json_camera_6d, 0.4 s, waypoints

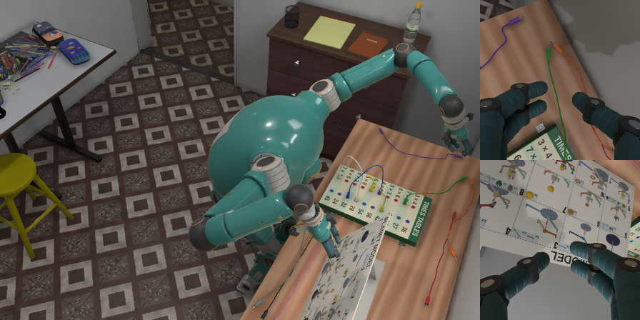R 264 242 1316, 50 63 60, -1 -69 73, 22, tips 0 -20 145, 12 19 146, -12 19 146. L 799 -37 1725, 43 59 68, 47 50 -73, 26, tips 0 22 145, 12 -21 146, -12 -22 147. Base. Camera 2193, 0 -69 -72
{"right": {"position": [0.264, 0.242, 1.316], "rotation": [-0.868, 0.370, 0.333, -0.013, -0.685, 0.728], "gripper": 0.022, "thumb": [0.000, -0.020, 0.145], "index": [0.012, 0.019, 0.146], "middle": [-0.012, 0.019, 0.146]}, "left": {"position": [0.799, -0.037, 1.725], "rotation": [0.771, -0.633, 0.070, 0.474, 0.496, -0.727], "gripper": 0.026, "thumb": [0.000, 0.022, 0.145], "index": [0.012, -0.021, 0.146], "middle": [-0.012, -0.022, 0.147]}, "base": [0.000, 0.000, 0.000]}

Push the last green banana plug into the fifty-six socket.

{"right": {"position": [0.264, 0.242, 1.316], "rotation": [-0.867, 0.370, 0.333, -0.013, -0.686, 0.728], "gripper": 0.021, "thumb": [0.000, -0.019, 0.146], "index": [0.012, 0.019, 0.146], "middle": [-0.012, 0.020, 0.147]}, "left": {"position": [0.852, 0.006, 1.799], "rotation": [0.736, -0.505, -0.451, 0.280, 0.833, -0.477], "gripper": 0.010, "thumb": [0.000, 0.015, 0.144], "index": [0.012, -0.015, 0.145], "middle": [-0.012, -0.016, 0.146]}, "base": [0.000, 0.000, 0.000]}
